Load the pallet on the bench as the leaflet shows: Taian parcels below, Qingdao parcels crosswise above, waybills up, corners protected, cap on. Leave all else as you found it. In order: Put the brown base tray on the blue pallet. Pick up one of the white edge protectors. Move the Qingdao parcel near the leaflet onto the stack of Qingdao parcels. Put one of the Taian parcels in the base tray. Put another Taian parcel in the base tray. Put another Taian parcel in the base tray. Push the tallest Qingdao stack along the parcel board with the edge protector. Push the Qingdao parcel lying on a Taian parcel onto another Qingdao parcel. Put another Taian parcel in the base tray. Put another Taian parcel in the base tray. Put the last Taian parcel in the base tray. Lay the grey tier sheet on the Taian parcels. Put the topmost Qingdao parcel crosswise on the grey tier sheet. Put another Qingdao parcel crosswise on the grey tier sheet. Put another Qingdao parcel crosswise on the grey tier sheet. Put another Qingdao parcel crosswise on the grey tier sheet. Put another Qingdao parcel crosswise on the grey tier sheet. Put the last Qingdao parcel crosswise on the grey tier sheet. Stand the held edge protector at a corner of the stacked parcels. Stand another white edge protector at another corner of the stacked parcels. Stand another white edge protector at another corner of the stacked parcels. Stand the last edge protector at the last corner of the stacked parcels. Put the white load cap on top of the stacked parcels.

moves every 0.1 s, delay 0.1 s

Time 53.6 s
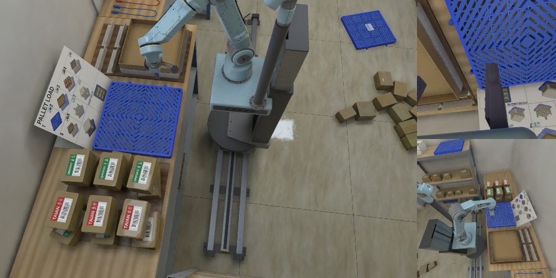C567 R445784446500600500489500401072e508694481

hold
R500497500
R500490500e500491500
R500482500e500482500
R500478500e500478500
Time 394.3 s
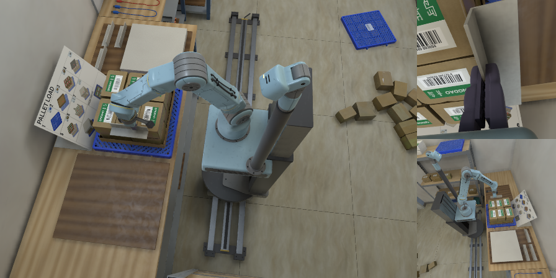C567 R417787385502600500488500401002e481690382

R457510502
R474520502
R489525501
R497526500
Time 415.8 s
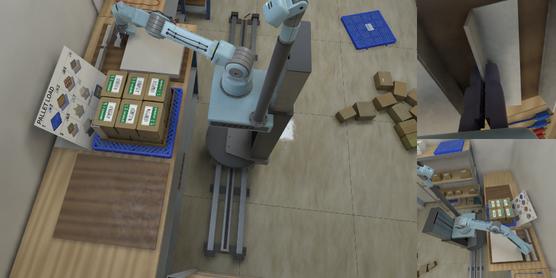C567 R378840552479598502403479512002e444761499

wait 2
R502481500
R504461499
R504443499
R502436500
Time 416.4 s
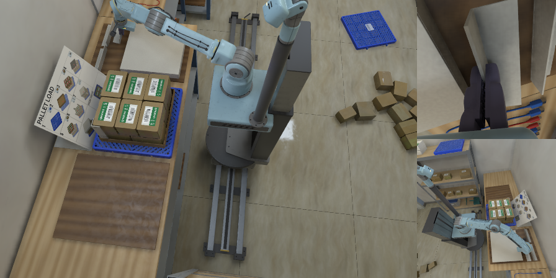C567 R379826552478598502403478512002e446750497

R501432501
R500432500e508475497
R500432500
R501435496498499500500
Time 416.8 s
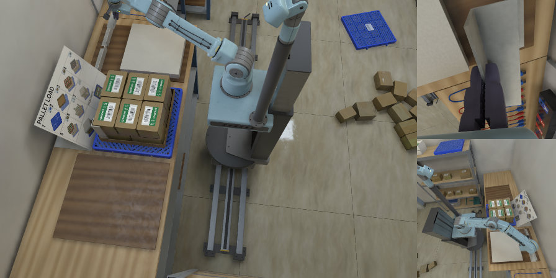C567 R379799552479598502403479512002e449740496

R505437485494499500500
R510444471488499500500
R517461452481498500500
R522479440475497500500
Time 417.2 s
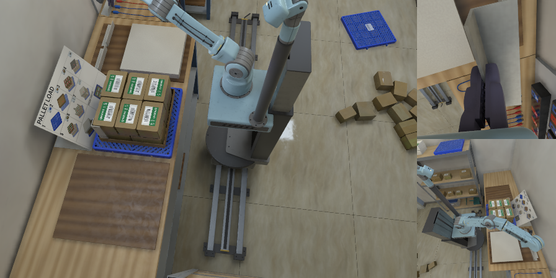C567 R382774543478597490403480513002e454729496

R524491432471496500500
R525497430470496500500
R525499431471497500500
R526498430471497500500e516476484
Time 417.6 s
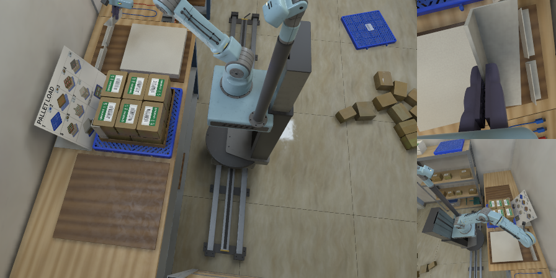C567 R393769514479584450402485516002e462713487

R526497431471496500500
R525497431471496500500
R525497433471496500500
R526497432471496500500
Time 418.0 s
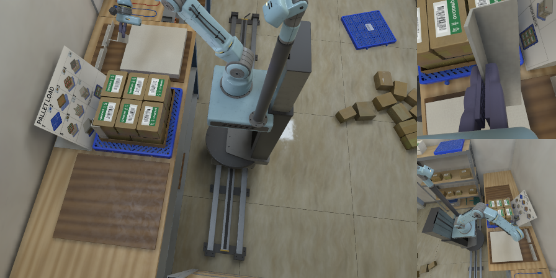C567 R404767485482555419402492516002e470703481

R526496434471497500500
R526496435471497500500
R525496437472496500500
R522497446476497500500
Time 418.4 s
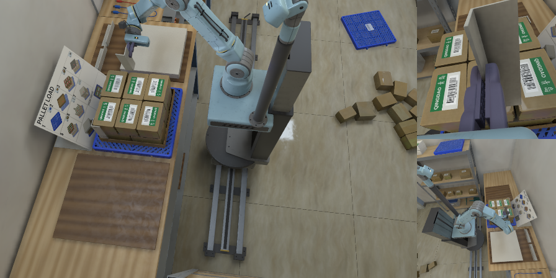C567 R415765456486516402401498514002e473699479

R513499468486498500500
hold
R501501499
hold
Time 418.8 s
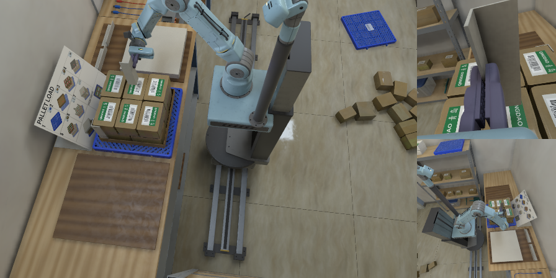C567 R420764445488499401401500512002e472700478

hold
hold
hold
R500501499
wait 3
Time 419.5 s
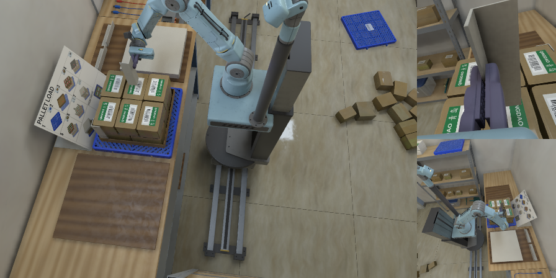C567 R420765445488500401401500512002e472700478

R499510500e493506498
R499519500
R499517500499500499500
R500510500
